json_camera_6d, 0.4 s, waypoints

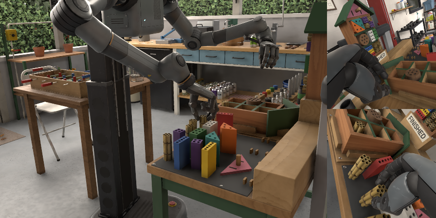R 141 27 1101, 4 95 30, 99 -8 11, 22, tips 17 27 124, 25 66 125, 6 65 125, -13 40 63. L 446 -197 1368, -24 95 -19, -18 14 97, 10, tips 17 -34 123, 25 -60 124, 6 -60 125, -14 -60 121. Base. Camera 441, -3 -96 -29
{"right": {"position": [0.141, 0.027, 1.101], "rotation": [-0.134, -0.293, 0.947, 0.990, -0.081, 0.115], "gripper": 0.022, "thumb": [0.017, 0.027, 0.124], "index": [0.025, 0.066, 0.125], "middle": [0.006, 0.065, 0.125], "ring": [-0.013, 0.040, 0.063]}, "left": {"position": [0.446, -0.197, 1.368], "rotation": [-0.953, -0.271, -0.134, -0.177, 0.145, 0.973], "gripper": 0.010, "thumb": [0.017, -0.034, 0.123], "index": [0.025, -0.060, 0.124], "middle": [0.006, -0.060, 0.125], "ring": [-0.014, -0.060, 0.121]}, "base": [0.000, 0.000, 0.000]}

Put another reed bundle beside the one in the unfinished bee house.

{"right": {"position": [0.147, -0.044, 1.089], "rotation": [-0.143, -0.291, 0.946, 0.989, -0.085, 0.123], "gripper": 0.008, "thumb": [0.017, 0.032, 0.123], "index": [0.025, 0.064, 0.125], "middle": [0.006, 0.062, 0.124], "ring": [-0.013, 0.041, 0.062]}, "left": {"position": [0.446, -0.196, 1.368], "rotation": [-0.953, -0.271, -0.134, -0.177, 0.145, 0.973], "gripper": 0.010, "thumb": [0.016, -0.034, 0.124], "index": [0.024, -0.060, 0.125], "middle": [0.006, -0.060, 0.125], "ring": [-0.014, -0.061, 0.121]}, "base": [0.000, 0.000, -0.001]}
